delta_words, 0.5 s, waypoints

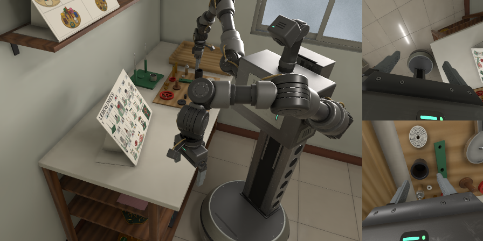R 156 890 1723, 0 100 0, -20 0 -98, 70. L 60 712 642, 0 100 0, -59 0 81, 110. Base. Camera 1001, 3 62 78, 100 -5 0

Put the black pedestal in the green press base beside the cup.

R right 13 down 14 away 3 cw 1 L right 0 B500500500
